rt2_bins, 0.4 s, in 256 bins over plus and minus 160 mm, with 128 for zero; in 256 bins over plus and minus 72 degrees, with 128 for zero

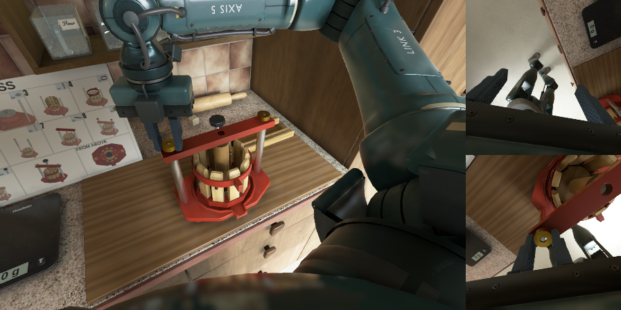R 404 -140 1145, 0 0 -100, -59 -81 0, 27. L 282 281 1244, 0 0 -100, 65 -76 0, 110. Base. Head -38 45. Camera 93 -49 1410, 56 -44 -70, -61 -79 0

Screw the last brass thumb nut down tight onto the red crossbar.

0 128 128 128 128 128 44 203 128 128 128 128 128 128 0 128 128 128 128 128
